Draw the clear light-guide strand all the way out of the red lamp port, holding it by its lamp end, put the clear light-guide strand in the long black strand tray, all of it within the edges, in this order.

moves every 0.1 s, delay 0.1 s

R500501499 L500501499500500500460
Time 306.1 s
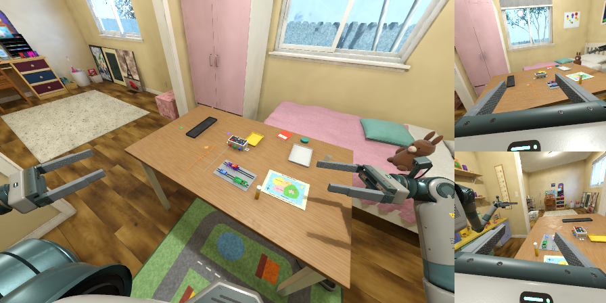C542 R577594326404507528529528591128e629634236 L396587335569507572573497431128e377635226

L504502502500500500460
L511504507499500501460
L522509516497499503460
L533513526495498504460
L542518535494497505472
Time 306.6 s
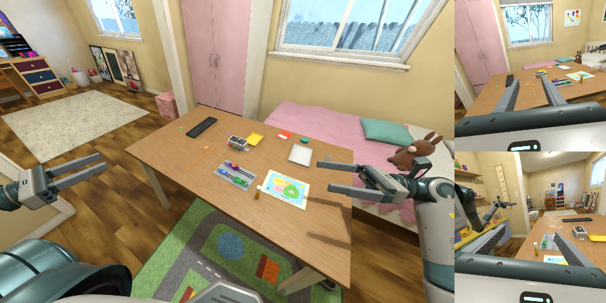C542 R577594326404507528529528591128e629634236 L400589339568510572573497432047e377635227

L547520541493497506500e488496527
L550522544493497507500e486495535
L549523546493497507500e486494542
L549523546493497507500e487494548
L549523546493497506500
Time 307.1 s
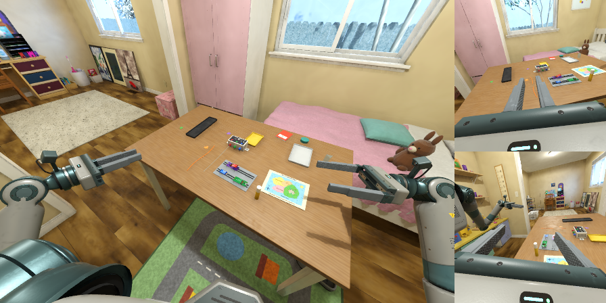C542 R577594326404507528529528591128e628634236 L420597356564522573576497435028e373634237

L549521543493497506500
L547518538494497506500e505503559
L545516534494497505500e533521565
L545516531494497505500e564538571
L548515531493498505500e585542575
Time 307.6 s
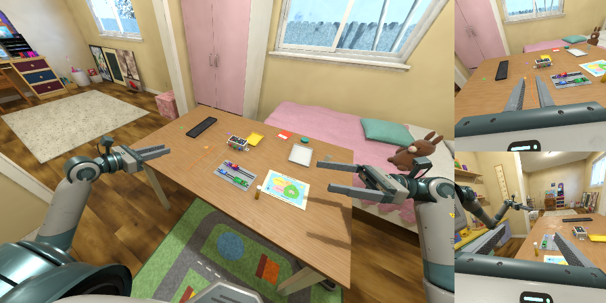C542 R577594326404507528529528591128e629634236 L439605372559534573578497438028e374635259

L553516531493498506500e591534574
L558516532492498507500e590523570
L559517533492497507500e592514563
L558517535492497507500e599508557
L556519537493497507500e605503548
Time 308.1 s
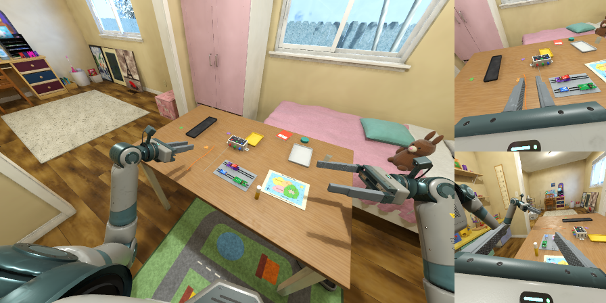C542 R577594326404507528529528591128e628634235 L460612385554546571580498441028e409649286

L555522539493497506500e607497539
L552525539493497506500e603491529
L549527539494497505500e591487521
L545530538494498505500e578485514
R499500499 L542533538495498504500e558486511
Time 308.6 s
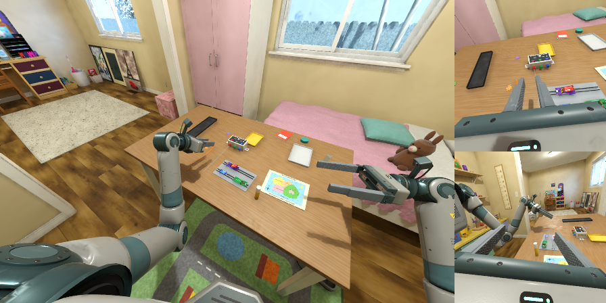C542 R577594326404507528529528591128e628634235 L482621401547556568583499444028e450648300

L538536537496498504500
L534539536
L528540534499499502500
L523540532499499501500
L517536527
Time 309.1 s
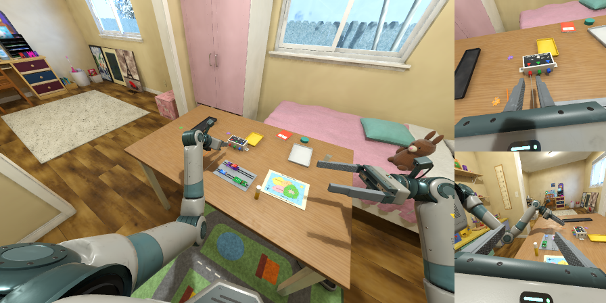C542 R577594326404507528529528591128e628634235 L498637418543562565583500445028e468643303

L513530521
L508523516
L505519512e498498503
L502514508
hold
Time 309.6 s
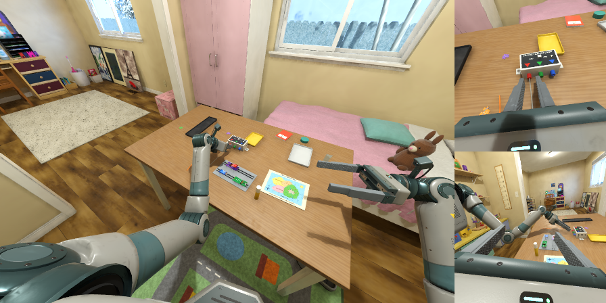C542 R577594326404507528529528591128e628634235 L503646424543563565584499445028e469642304

L499504501
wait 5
L498501499
hold
hold
hold
L499500500500500500472
hold
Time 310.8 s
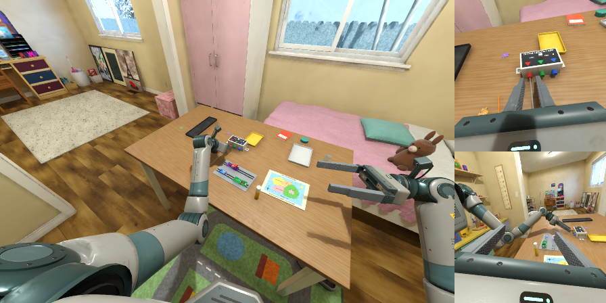C542 R577594326404507528529528591128e628634235 L503647425543562565584500445023e468643304

hold
hold
L499501499
L497501496
L494501492
L492500487
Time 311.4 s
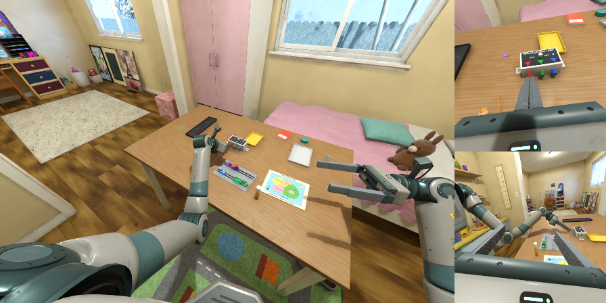C542 R577594326404507528529528591128e628634235 L503647424543562565584500445000e468643304

L490500485
L489496483
L488491481
L490474485
L493457490e500491515
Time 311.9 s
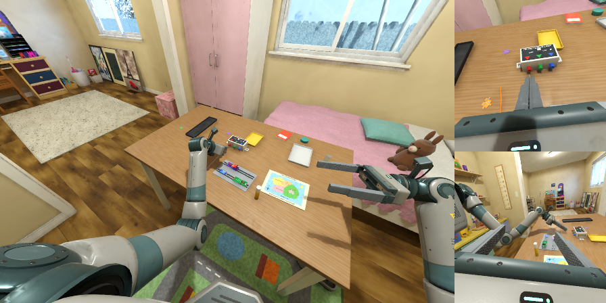C542 R577594326404507528529528591128e628634235 L499645418543562565584500445000e467645300

L497442496e503482528
L498434498e504476535
L499433499e507472537
L499434499e507470537
L499445499
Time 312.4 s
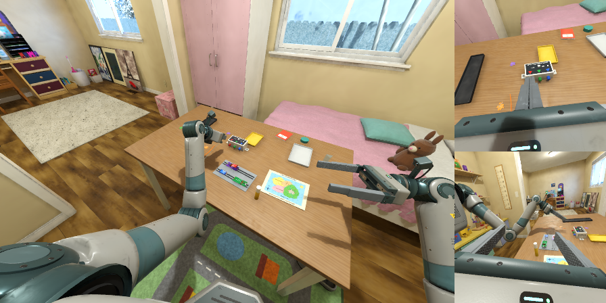C542 R577594326404507528529528591128e628634235 L498622417543562565584500445000e468639309

L499457499
L499474499
L499486499
hold
hold
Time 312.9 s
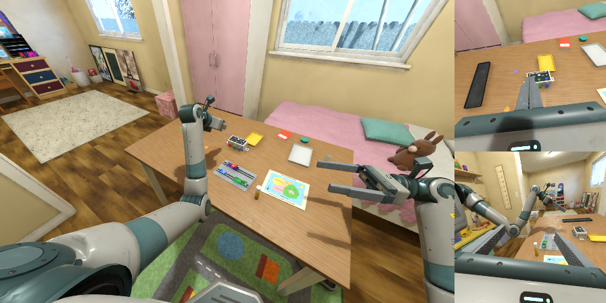C542 R577594326404507528529528591128e628634235 L498608417543562565584500445000e471631318

hold
hold
hold
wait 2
B501504498
B503514493
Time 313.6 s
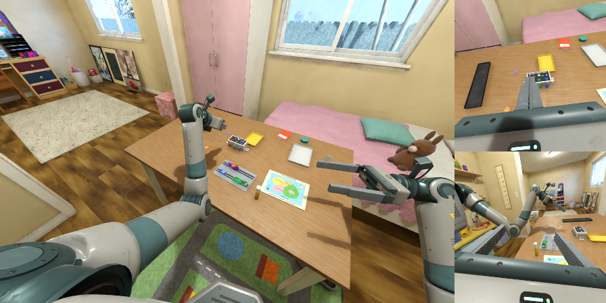C542 R577594326404507528529528591128e628634235 L498607417543562565584500445000e471631318

B506526487
L495502501500500500500 B509538481
B512548477
B514556473
B515561470
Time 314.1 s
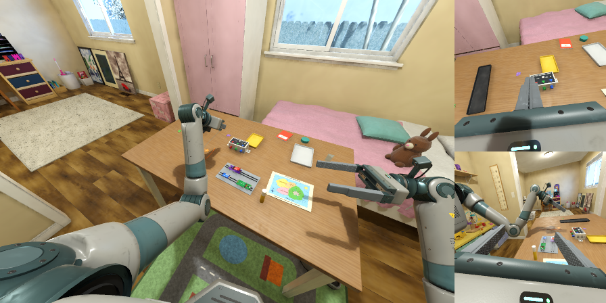C542 R576594326404507528529528591128e627634236 L497607417543562565584500445000e470631319

B515564468
B515564468
B515561470
B514556472
B512548476
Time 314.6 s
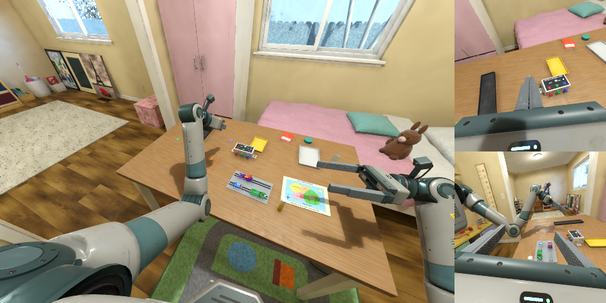C542 R577594326404507528529528591128e626634235 L498607417543562565584500445000e470631320

B509538481
B506526487
B503514493
hold
hold
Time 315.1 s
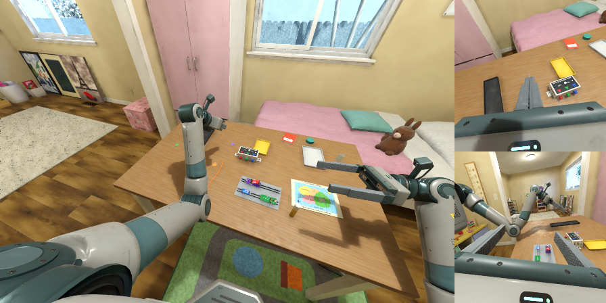C542 R577594326404507528529528591128e629634235 L498608416543562565584500445000e472631318

hold
hold
hold
L494501507500499500500
L489500515500498500500e505491508
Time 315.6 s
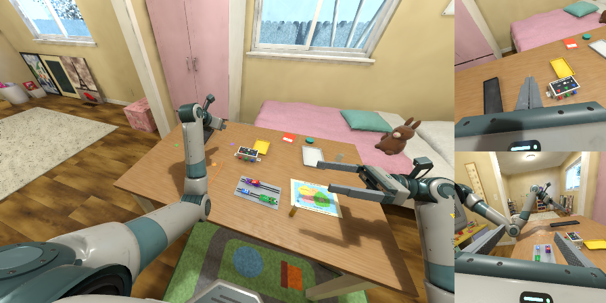C542 R577594326404507528529528591128e628634235 L498607417543563565584500445000e471631318

L480500530500496500500e507484514
L472500542500494500500
L466500552500492500500
L462501557500491500500
L460501560501491500500
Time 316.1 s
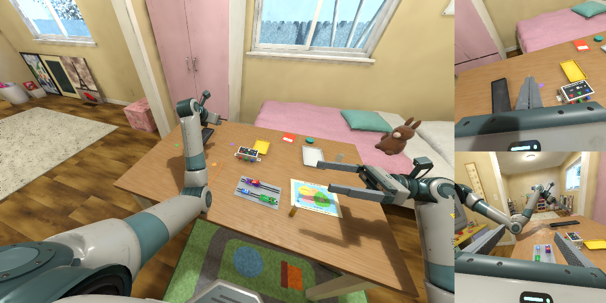C542 R577594326404507528529528591128e628634235 L490607429539563567587500450000e471625324

L460501560501491500500
L460504560501491500500e477470528
L461509557501491500500e476471526
L464520552501491500500
L469531545501492500500
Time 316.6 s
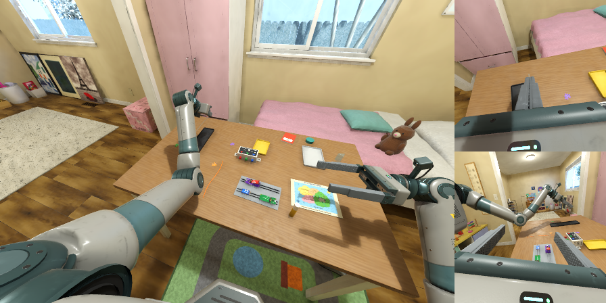C542 R577594326404507528529528591128e628634235 L475609453531563571592500461000e463614335

L477543534501494500500
L483550524501496500500
L490555513
L494556506
L497554502
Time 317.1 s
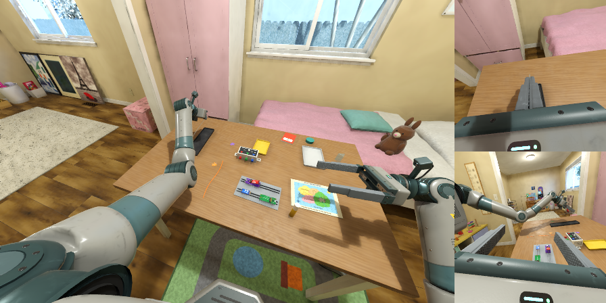C542 R577594326404507528529528591128e628634235 L467625467526563574595500467000e457612338

L498550500e494512493
L499541499e494509495
L500532500
L500525500
L500520500
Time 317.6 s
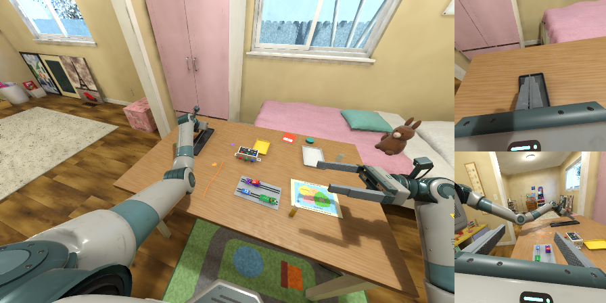C542 R577594326404507528529528591128e628634235 L466644468525562574595500468000e455617334

L500513500
hold
hold
hold
L499500499
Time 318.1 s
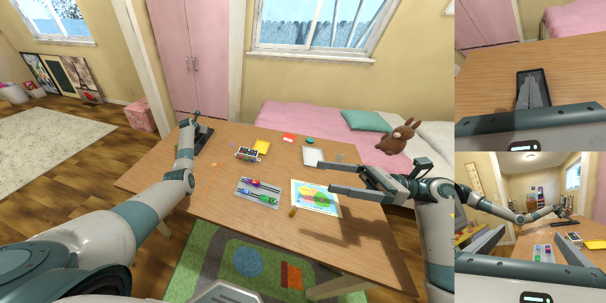C542 R577594326404507528529528591128e628634235 L466649469525562574595500468000e455617334

hold
L499500499500500500520
hold
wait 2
L499496498
L499490497
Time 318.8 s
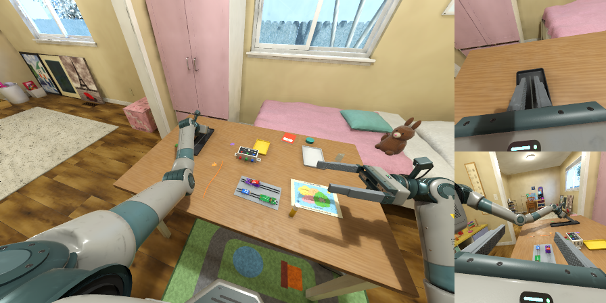C542 R577594326404507528529528591128e628634235 L466649469525562574595500468020e455617334

L498480494
L497470490
L494460485
L492455478
L490453474e501505496
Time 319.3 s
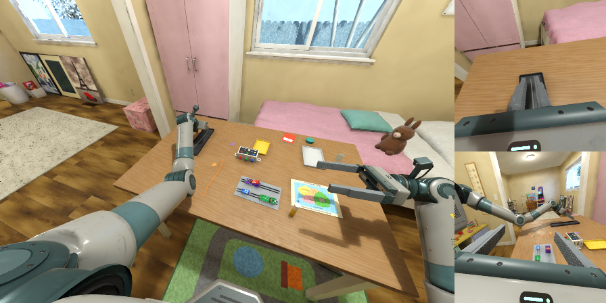C542 R577594326404507528529528591128e628634235 L465636464525562574595500468020e457619333

L490455471e500505497
L492461474e499503498
L493470479e499500500
L496480486
hold
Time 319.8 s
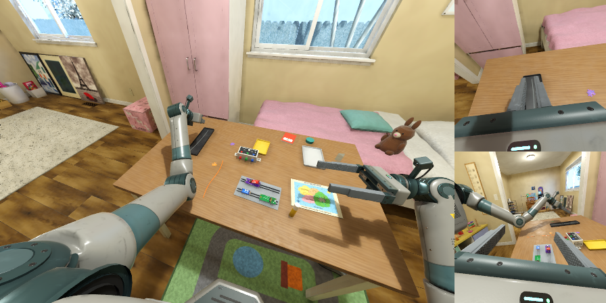C542 R577594326404507528529528591128e628634235 L462621455525562574595500468020e457621331

hold
hold
hold
hold
hold
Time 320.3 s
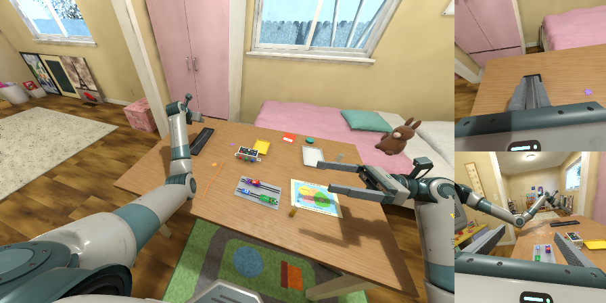C542 R577594326404507528529528591128e628634235 L461620454525562574595500468020e457621331

L500500499
hold
hold
hold
hold
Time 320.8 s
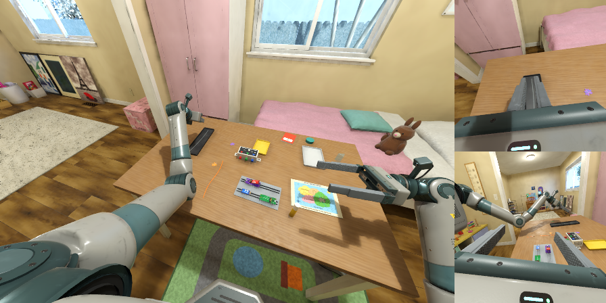C542 R577594326404507528529528591128e628634235 L462620454525562574595500468020e457621331

done
